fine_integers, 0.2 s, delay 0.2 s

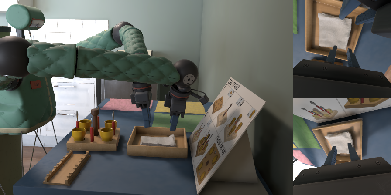R 883 -315 108, -18 32 -93, 12 -93 -34, 35. L 791 -324 111, 14 8 -99, 13 -99 -6, 33. Base. Camera 994 -1276 419, -21 95 -22, 98 22 2
88329,-31540,10846,-27879,-2051,2226,3541,79129,-32442,11099,-30549,-1884,-2219,3271,0,0,0

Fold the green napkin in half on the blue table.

88276,-30819,12401,-27871,-2043,2229,3541,79046,-31783,12674,-30538,-1873,-2208,3571,1,-5,1
